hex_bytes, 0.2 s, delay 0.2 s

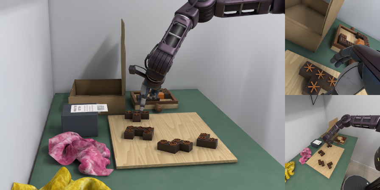R 0 383 1236, -25 97 0, 1 0 100, 66, tips 13 0 105, 20 79 105, 5 79 105, -9 33 55, -18 33 49. Base. Camera 1224, 0 27 96, 100 -1 0

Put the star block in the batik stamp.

8008008008008008002CF800800800800800800800800800800800800800800800800800800
